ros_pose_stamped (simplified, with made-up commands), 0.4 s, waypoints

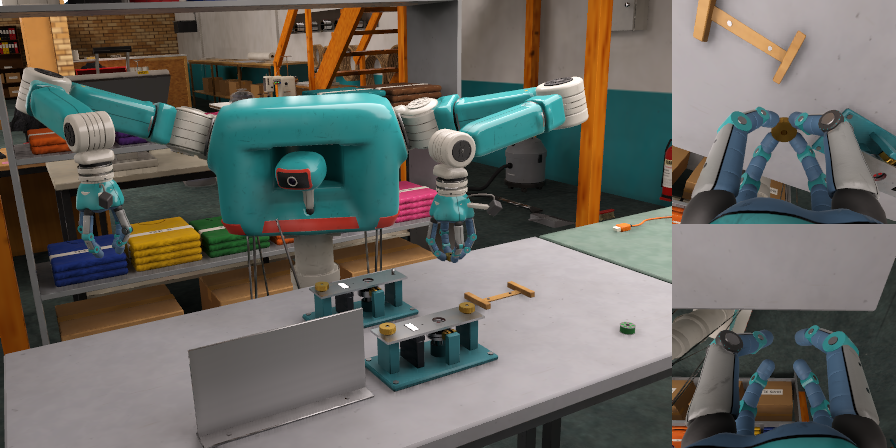R 418 -365 165, 1 1 -100, -32 -95 -1, 34, tips 0 -24 123, 24 0 123, 0 24 123, -24 0 123. L 345 286 92, -1 0 -100, 98 17 -1, 19, tips 0 16 122, 16 0 122, 0 -17 122, -17 0 122. Camera 1581 60 522, -96 0 -28, 1 100 -5
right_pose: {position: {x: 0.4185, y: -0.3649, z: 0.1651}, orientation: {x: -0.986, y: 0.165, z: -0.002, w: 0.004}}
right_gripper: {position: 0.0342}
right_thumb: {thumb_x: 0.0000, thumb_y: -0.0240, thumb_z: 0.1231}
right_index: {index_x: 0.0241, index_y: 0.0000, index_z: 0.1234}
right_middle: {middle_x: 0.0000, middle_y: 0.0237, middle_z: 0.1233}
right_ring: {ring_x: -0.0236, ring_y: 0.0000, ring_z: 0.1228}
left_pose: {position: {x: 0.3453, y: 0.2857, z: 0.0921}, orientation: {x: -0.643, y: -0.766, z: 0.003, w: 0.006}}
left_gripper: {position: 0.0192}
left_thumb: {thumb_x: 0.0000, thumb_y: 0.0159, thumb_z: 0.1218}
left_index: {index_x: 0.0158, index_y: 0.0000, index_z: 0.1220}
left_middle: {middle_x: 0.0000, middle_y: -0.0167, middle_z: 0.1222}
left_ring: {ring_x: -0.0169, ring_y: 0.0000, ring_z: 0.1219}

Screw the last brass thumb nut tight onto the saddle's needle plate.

right_pose: {position: {x: 0.4177, y: -0.3645, z: 0.1647}, orientation: {x: -0.986, y: 0.167, z: 0.005, w: 0.002}}
right_thumb: {thumb_x: 0.0000, thumb_y: -0.0238, thumb_z: 0.1230}
right_index: {index_x: 0.0246, index_y: 0.0000, index_z: 0.1235}
right_middle: {middle_x: 0.0000, middle_y: 0.0234, middle_z: 0.1224}
right_ring: {ring_x: -0.0241, ring_y: 0.0000, ring_z: 0.1232}
left_pose: {position: {x: 0.3735, y: 0.1954, z: 0.1121}, orientation: {x: -0.279, y: -0.960, z: 0.003, w: 0.002}}
left_gripper: {position: 0.0047}
left_thumb: {thumb_x: 0.0000, thumb_y: 0.0040, thumb_z: 0.1153}
left_index: {index_x: -0.0021, index_y: 0.0000, index_z: 0.1121}
left_middle: {middle_x: 0.0000, middle_y: 0.0022, middle_z: 0.1113}
left_ring: {ring_x: 0.0010, ring_y: 0.0000, ring_z: 0.1120}
